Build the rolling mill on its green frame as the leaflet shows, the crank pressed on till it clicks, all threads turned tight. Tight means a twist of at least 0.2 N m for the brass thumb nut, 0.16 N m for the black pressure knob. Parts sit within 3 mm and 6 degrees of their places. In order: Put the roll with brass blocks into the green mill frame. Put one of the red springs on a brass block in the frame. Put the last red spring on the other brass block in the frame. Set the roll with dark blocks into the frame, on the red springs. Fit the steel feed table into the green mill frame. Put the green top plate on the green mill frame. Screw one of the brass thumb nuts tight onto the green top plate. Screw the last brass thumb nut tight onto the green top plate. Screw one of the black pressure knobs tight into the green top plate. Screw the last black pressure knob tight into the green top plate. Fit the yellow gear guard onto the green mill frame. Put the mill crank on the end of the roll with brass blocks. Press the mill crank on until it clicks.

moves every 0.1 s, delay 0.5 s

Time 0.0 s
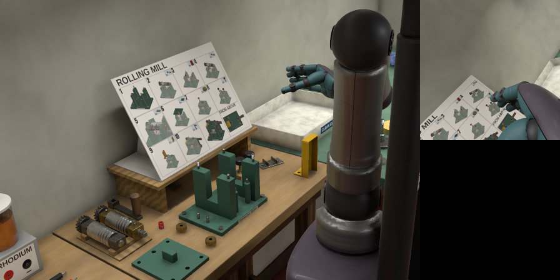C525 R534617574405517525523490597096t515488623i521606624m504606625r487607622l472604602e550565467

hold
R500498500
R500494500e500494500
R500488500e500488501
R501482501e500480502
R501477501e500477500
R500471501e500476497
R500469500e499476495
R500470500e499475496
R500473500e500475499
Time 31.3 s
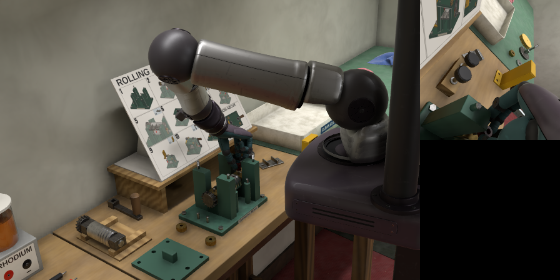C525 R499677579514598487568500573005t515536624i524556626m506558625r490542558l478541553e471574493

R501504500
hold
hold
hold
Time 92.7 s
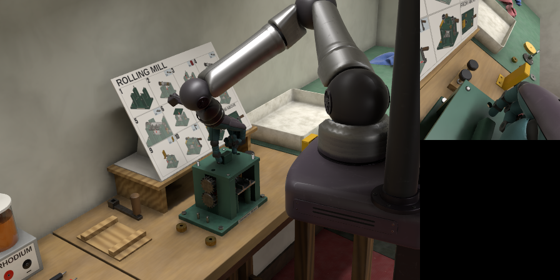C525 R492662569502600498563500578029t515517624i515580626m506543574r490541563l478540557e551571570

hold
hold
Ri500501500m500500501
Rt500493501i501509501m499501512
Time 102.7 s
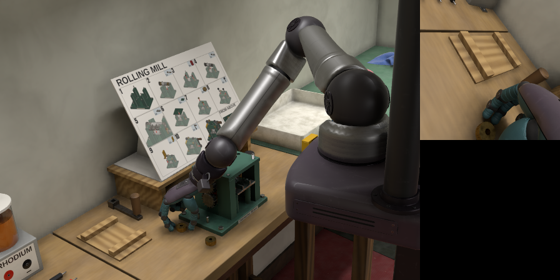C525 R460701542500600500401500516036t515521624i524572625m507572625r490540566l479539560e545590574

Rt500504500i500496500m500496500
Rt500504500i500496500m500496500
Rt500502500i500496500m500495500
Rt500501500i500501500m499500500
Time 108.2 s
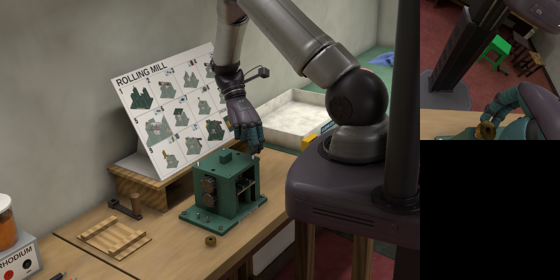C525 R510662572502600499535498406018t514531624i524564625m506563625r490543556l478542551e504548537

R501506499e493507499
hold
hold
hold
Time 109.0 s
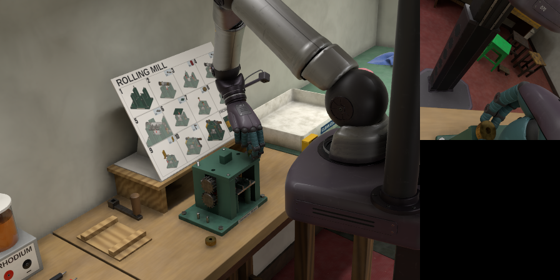C525 R510665572502600499535498406018t515531624i524564625m506563625r490543556l478542551e501551537

R502500500501529500500t504518495i498490497m500492497
R502500500501547500500t503517495
R503500499501561501500t503517495
R503500499500568501500m499493498
R503500499500571501500
R502500499500572501500
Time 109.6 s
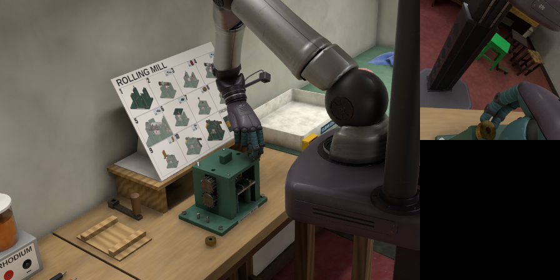C525 R510665572502600499527498404018t515531624i524564625m506563625r490543556l478542551e501552537

R502500499500572500500
R501500498500572500500
R501500498501572500500
R501500498501572500500
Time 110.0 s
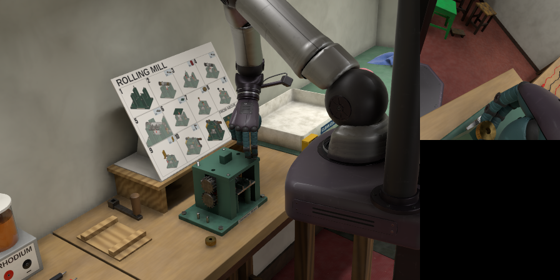C525 R510665572501600499458499409018t515530624i524564625m506563625r490543556l478542551e507549541

R501500498501571500500
R500499498500569500500
R500500498500567500500e484486463
R500500498500565499500
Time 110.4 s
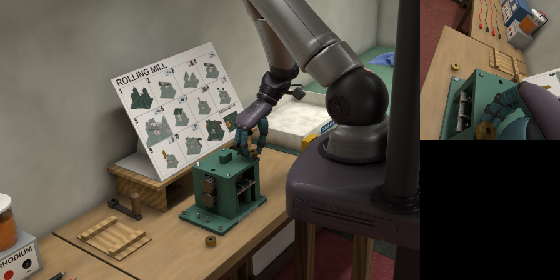C525 R510665572499600499404499473018t515530624i524564625m506563625r490543556l478542551e513541538

R500500498500565499500
R500500498500566499500e452508438
R501500499500567500500
R501500499501568499500
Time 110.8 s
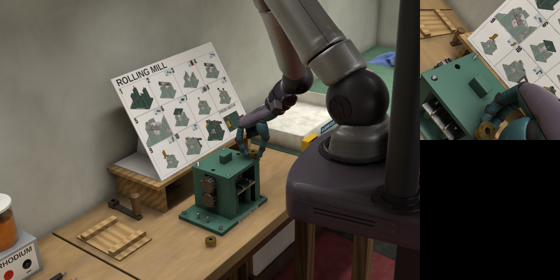C525 R510665572499600500416499554018t515530624i524564625m506562625r490543556l478542551e513534528

R500500499501569500500
R498500499501570500500t501517495i498491497m500497498e442565429
R498500500501571500500
R498500501500571499500
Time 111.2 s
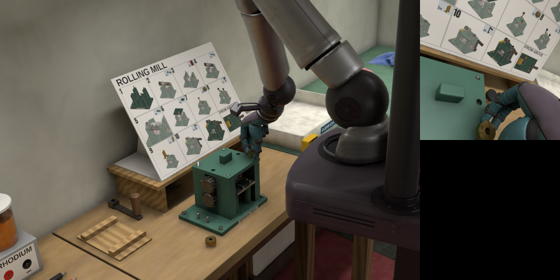C525 R510665572500600500479500598018t516530624i524564625m506562625r490543556l478542550e499535509

R499500501500571499500
R499500501500571499500
R500500501500571499500
R501500501499571500500
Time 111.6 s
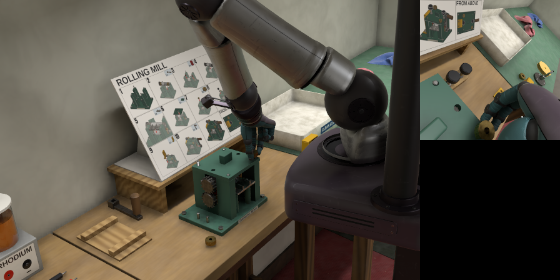C525 R510665571499600500558500581018t516530624i523564625m506562625r490543556l478542550e480554485

R501500501499571500500
R502500501499571500500
R502500501499571500500
R502499501499566501500
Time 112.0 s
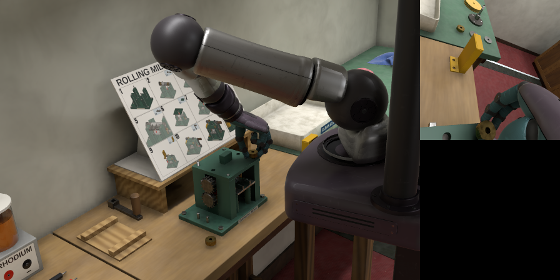C525 R510665571500600501600500509018t515530624i523564625m506563625r490543556l478542550e472570492

R503499501499557501500
R502499501499541501500e512502528
R502500500499523500500
hold
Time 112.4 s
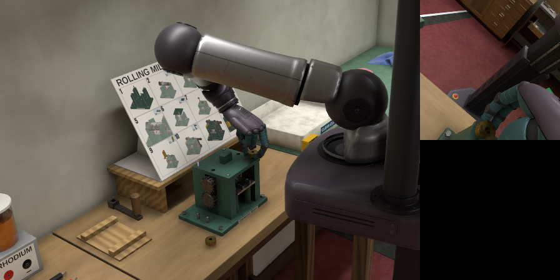C525 R509665571501600501572500431018t515530624i523564625m506562624r490543556l478542550e475575513

R502500500500503500500
hold
hold
Rt501508498i499495499m500497499
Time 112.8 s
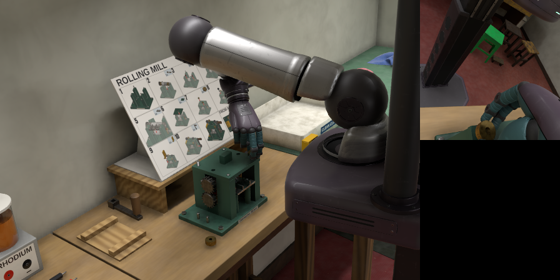C525 R510665572500600500517500401018t514530624i523564625m506563625r490543556l478542550e479575524

Rt501500500i500499500m500499500
Rt500498500i500502500m500502500
Rt500496500i500504500m500504500
Rt501493500i500507500m500508500r500499502l500499501
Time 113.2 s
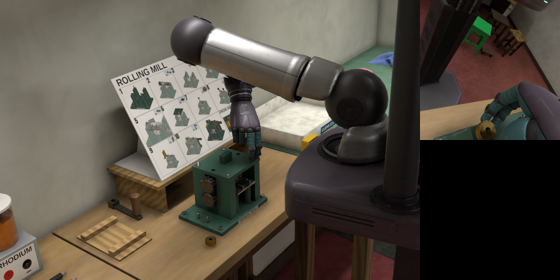C525 R510665572501600500512499401018t514530624i523564625m506563625r490543556l478542550e479575524

Rt501493500m500508500r500496504l501498505
Rt501496500i500503500m500504500r500499505l501499504
Rr500499503l501498504
R500499499500492500500r500501504l500499504
R500499499500479501500m501500500
R500499498501462501500r500501503l500501503
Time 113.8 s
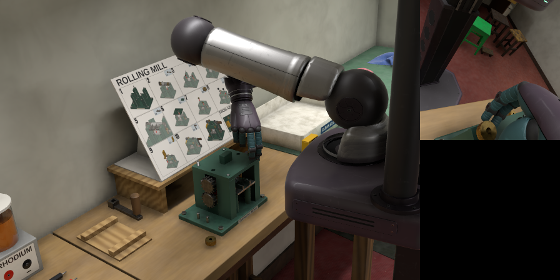C525 R510665572501600500512499401030t514524624i523570625m506569625r490543557l478541551e479575525

R501499498501447501500r500500502l501500502
R501499498500437500500
R500499499500432499500r500499501e484496445
R500499499500431499500r500499501
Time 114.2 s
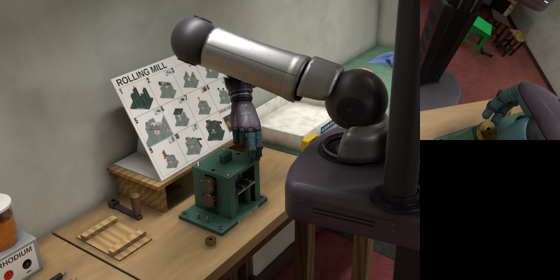C525 R510665572501600500517499401035t515522624i523572625m506572625r490541562l478539557e479575523

R500499499500431499500
R501499499500431499500
R501499500501430500500
R502499500501430500500
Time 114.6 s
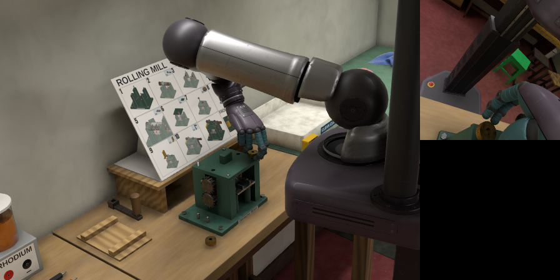C525 R510665571499600500571501430035t515522624i523572625m507572625r490541565l479539559e474573509

R502499500501430500500
R502500499501431499500
R503500500501431499500
R503500500500431500500
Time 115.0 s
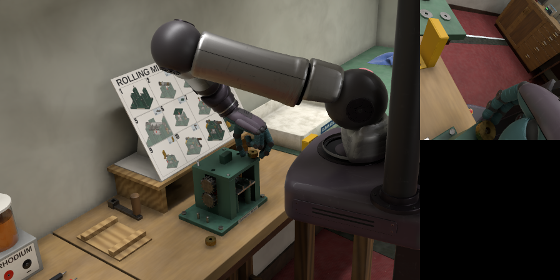C525 R510665571500600499600500505035t515522624i523572625m507572625r490540566l479539560e473567490

R502499500500432501500
R500498500501434502500e567455578
R499497500501436502500
R498498499500438502500
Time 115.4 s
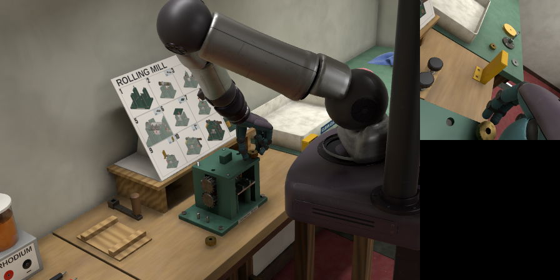C525 R510665571500600499563500578035t515522624i523572625m507572625r490540566l479539560e482550487

R499498499500439502500e553491554
R500498499500440502500
R502499499499438502500
R502499499499436501500e521511534
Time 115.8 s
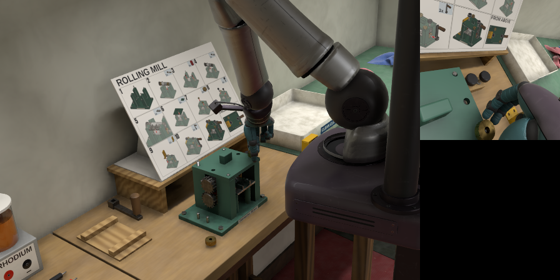C525 R511665572502600500487501599035t515522624i523572625m507572625r490540566l479539560e503533513

R504500499499434500500
R504500498499433500500
R504500499499432500500
R504500500499431500500
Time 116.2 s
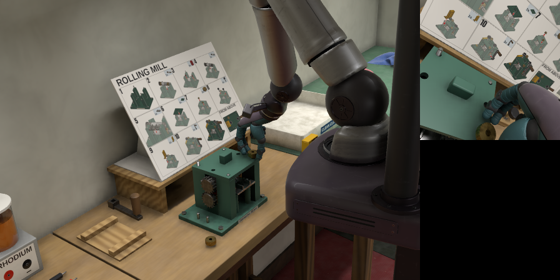C525 R509665572501600501424500565035t515522624i523572625m507572625r490540566l479539560e518532530

R503500500499431499500
R502500500499431499500
R501499499499431499500
R501499500499431499500
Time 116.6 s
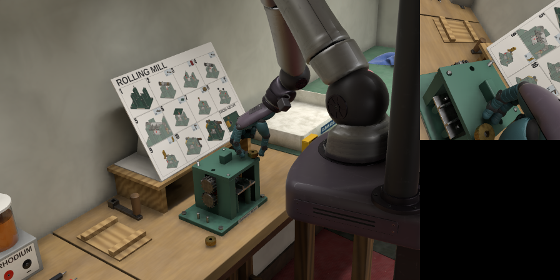C525 R509665572500600501400500491035t515522624i523572625m507572625r490540566l479539560e520538539

R501499500500432499500
R501500500500432500500e459517478
R500500499500438500500e450519466
R500500499500447499500e448521460
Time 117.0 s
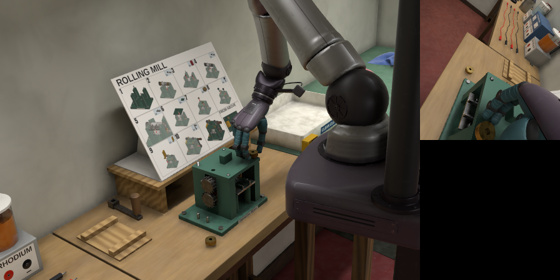C525 R510665572500600501440500420035t515522624i523572625m507572625r490540566l479539560e513545542

R499499499500464499500e462515467
hold
R501499500500494500500
hold
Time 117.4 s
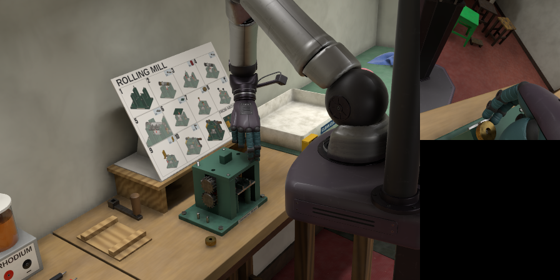C525 R510665572499600500519500402035t515522624i523572625m507572625r490540566l479539560e500551536

hold
Rt500503500i500498500m500498500
Rt500505500i500495500m500496500
R501500499t500505500
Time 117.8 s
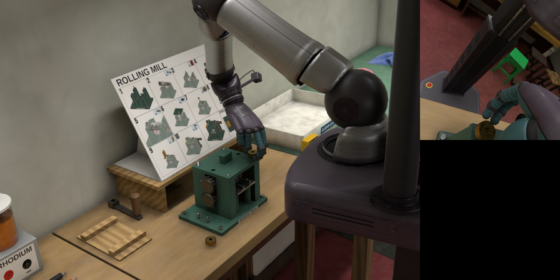C525 R509665572500600500556500417035t515522624i523572625m507572625r490540566l479539560e491555528

Rt500505500i500495500m500496500
Rt500504500i500495500m500496500
Rt500504500i500495500m500496500
Rt500499500i500499500m500496501
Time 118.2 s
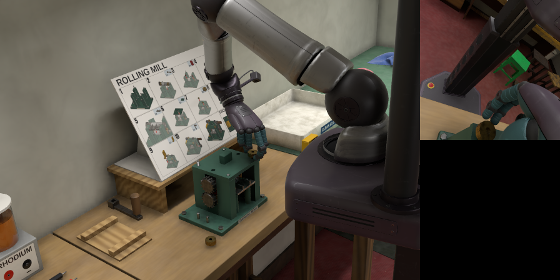C525 R510665572500600500556500417030t515524624i523570625m507570625r490540566l479539560e491555528

Rt500502499i500498499m499500500
Rt500508498i500496499m499498499r500500499l500501499
Rt501514496i499493498m500496497r500500497l500500497
Rm500495498l501500497
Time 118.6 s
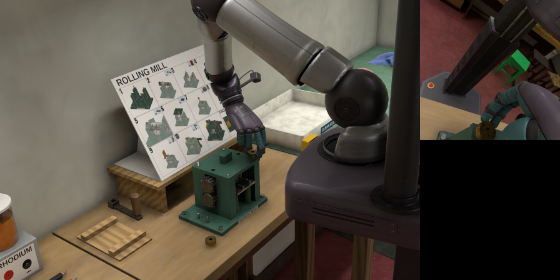C525 R510665572500600500556500417022t515527625i523565626m507564626r490540566l479539560e491555528

R501499499500510500500i499493498m500495498r500500497l501500497e495508500
R501499499500524500500t501512497r500500497l501501497
R501499499500541500500
R501499499500555500500t501513497r500500497l500500498
R501499499500564500500m500495498l500500498
R501499499500568501500r500501497l500500498
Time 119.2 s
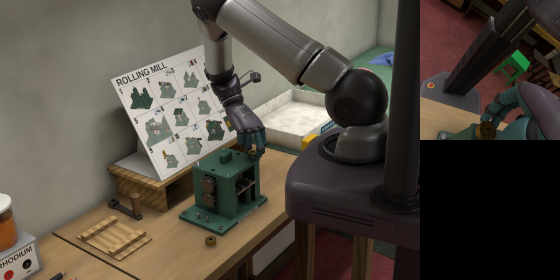C525 R510665572500600500554500416019t515530624i524564625m506564625r490540563l479539556e491555528

R501500499500569501500t503514496i499493498m500494498l500501498e524485515
R501500499500569501500
R501499499500569500500t503513496i499494498m500495498r499501499l500501499
R501499499500569500500t503514496r499501499l500501499
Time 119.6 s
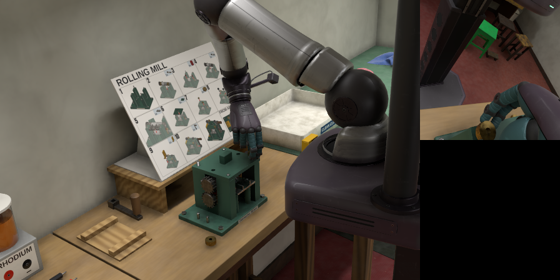C525 R510665572501600500498500400019t514530624i524563625m506564625r490540559l479540554e494557534

R501499498500569500500i498493498
R501499498501569500500r500501499
R501499498501569500500
R500499498501569500500
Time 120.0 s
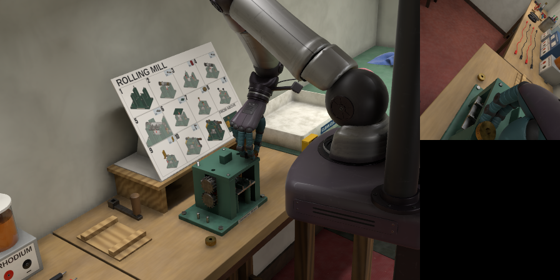C525 R510665572500600500425500434019t514530624i524563625m507564625r490541557l479541552e502551538

R500500499501569500500e490482462
R500500498500569500500
R500500498500568500500e476492447
R500499499500568499500
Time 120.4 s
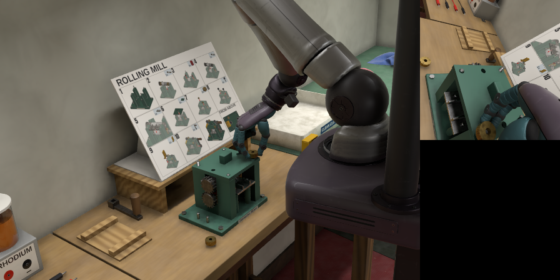C525 R510665572500600500401500512019t515529624i524563625m507564625r490542556l478541551e505543532

R501499499501569499500
R501499499501569499500
R500500499501569500500
R499500499500569500500e463535448
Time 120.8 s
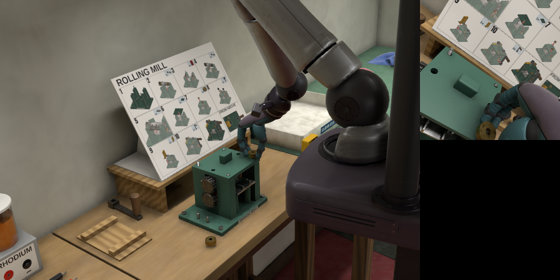C525 R510665572500600499442500581019t514529624i524563625m507564624r490543556l478541551e501537518

R499500499500569500500
R499500499500569499500
R499500499500569499500e476539506
R500500500499569500500
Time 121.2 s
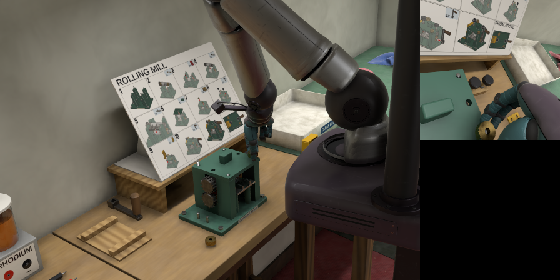C525 R510665572500600500521500598019t516529624i524563625m507564624r490543556l478541551e490541497

R500500500499569500500
R501500500499569500500
R501500500499569500500
R501500500499569500500
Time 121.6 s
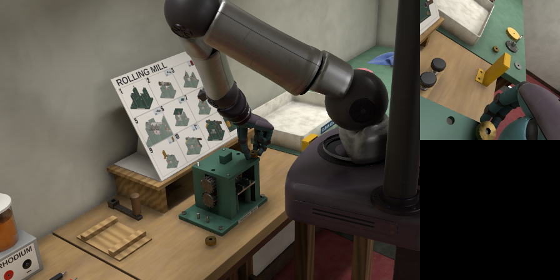C525 R510665571500600501587500550019t515530624i524563625m507564625r490543556l478541551e479555489

R501500500499569501500
R501500500499568501500
R501500500499562501500
R501499500499552500500
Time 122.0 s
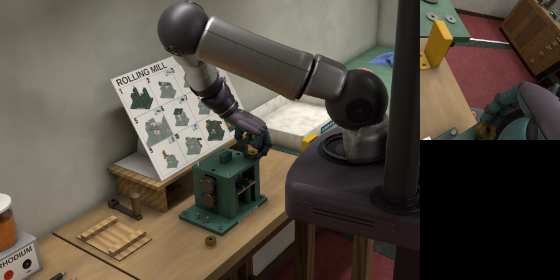C525 R510665571500600501595500469019t515530624i524564625m507565625r490543556l478541551e476565504

R501499499500536500500e510502520
hold
R501500499
R501500499500501501500
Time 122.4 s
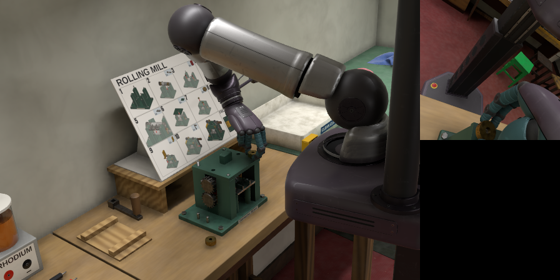C525 R510665572500600500542500409019t515530624i524564625m507564625r490543556l478541551e481568522

hold
Rt502512497i499493498
Rt501506499i499497499m500498499
Rt500499500i500501500m500501500
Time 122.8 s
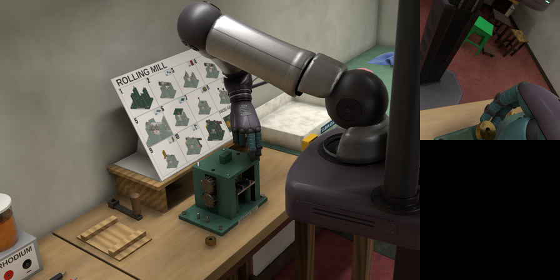C525 R510665572501600500512500401019t515530624i524563625m507564625r490543556l478541551e483568526

Rt500498500i500503500m500503500
Rt500496500i500505500m500505500
Rt500494500i500507500m500506500r500498502l500499502
Rm500504501r500498506l500498505
Ri500503500r500500505l500499504
Rt500499500r500500503
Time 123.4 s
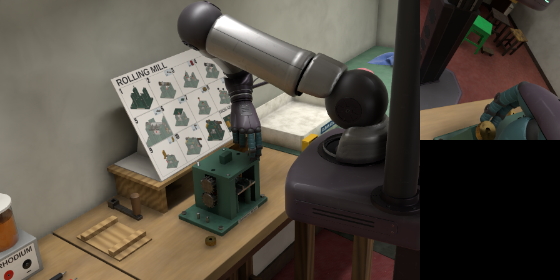C525 R510665572500600500512500401022t515528624i524565625m507566625r490543556l478541551e483568527

R501499500500490500500r500500502l501500502
R501499500500475500500r500500502
R500499499500456500500r500500502l500500502
R500500499500441500500r500500502l500500502
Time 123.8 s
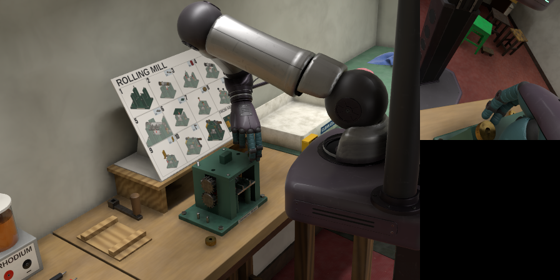C525 R510665572500600500512500401034t515522624i524572625m507571625r490541561l478540555e483568527

R500499498500432500500r500500502e481496450
R500499499500428499500r500500502l500500502
R501499499501427499500
R501499499501427499500r500499501
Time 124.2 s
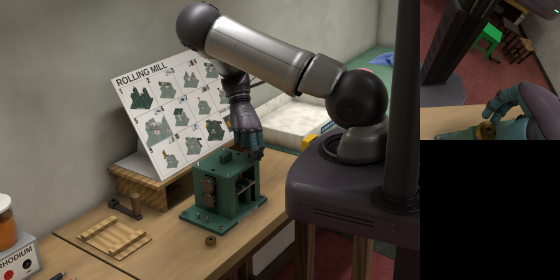C525 R510665572500600500536500407034t515522624i524572625m507571625r490541563l479540557e481568523

R501499499500427500500l501499501
R501499499500427500500
R501499499500427499500
R502499499501427499500
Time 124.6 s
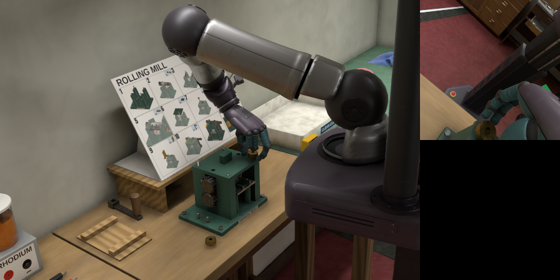C525 R509665571500600500593500464034t515522624i524572625m507571626r490541565l478540559e476565505

R502499499501427500500
R502500499501427501500
R502500500500427501500e539461552
R501499500500427501500
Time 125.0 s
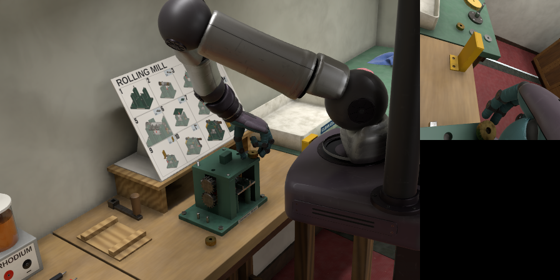C525 R510665571500600499587501549034t515522624i524572625m507571626r490540566l479539560e479555490

R500499498500426501500
R500499498500426502500e541490568
R501499498500427502500
R501499498499427502500e527508555
